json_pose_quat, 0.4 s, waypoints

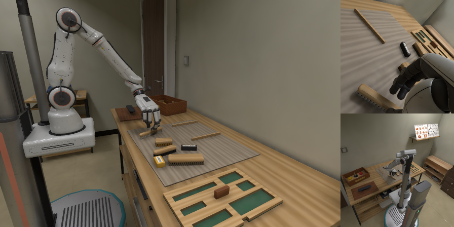R 500 -76 65, 0 0 -100, 38 -93 0, 30, tips 21 41 177, 33 92 178, 9 92 178, -14 57 94, -31 56 85. Base. Camera 200 -1002 440, 40 87 -29, 91 -41 1
{"arm": {"position": [0.500, -0.076, 0.065], "rotation": [0.000, 0.982, 0.191, -0.002], "gripper": 0.030, "thumb": [0.021, 0.041, 0.177], "index": [0.033, 0.092, 0.178], "middle": [0.009, 0.092, 0.178], "ring": [-0.014, 0.057, 0.094], "little": [-0.031, 0.056, 0.085]}, "base": [0.000, 0.000, 0.000]}

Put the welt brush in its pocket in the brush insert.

{"arm": {"position": [0.500, -0.076, 0.039], "rotation": [-0.001, 0.982, 0.187, 0.000], "gripper": 0.029, "thumb": [0.021, 0.041, 0.176], "middle": [0.009, 0.091, 0.177], "little": [-0.030, 0.056, 0.084]}}
